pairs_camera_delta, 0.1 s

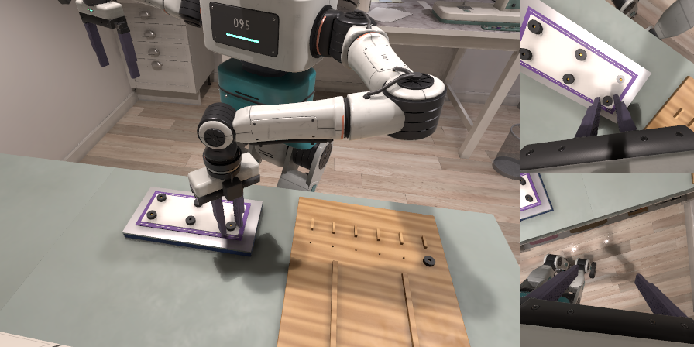R -401 -301 864, 0 74 67, -82 -38 42, 128. L -66 112 680, 1 74 67, 87 -33 36, 29. Base. Camera 587, 0 -74 -67

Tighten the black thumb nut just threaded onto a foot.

R: position x=+0 y=+0 z=+0 | L: position x=+0 y=+0 z=+0 rotation rx=+0.0 ry=-20.0 rz=-18.2 | base forward=+0 left=+0 turn_left=+0.0
